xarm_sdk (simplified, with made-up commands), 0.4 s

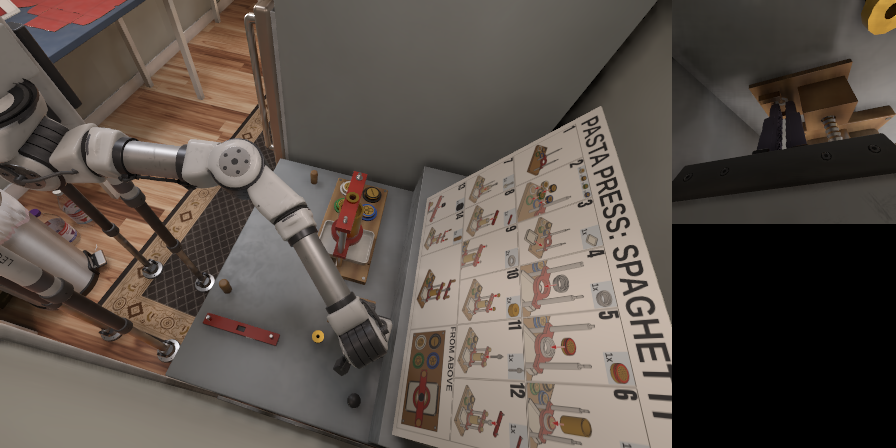R 875 -12 27, 0 48 -88, -100 0 1, 6. Camera 834 -251 753, -10 54 -84, 96 27 6
arm.set_servo_cartesian([875.5, -12.5, 26.7, 179.5, 28.9, -90.5])
arm.set_gripper_position(49)

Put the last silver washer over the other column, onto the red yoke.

arm.set_servo_cartesian([876.6, -10.8, 20.8, 179.6, 28.9, -90.5])
arm.set_gripper_position(63)
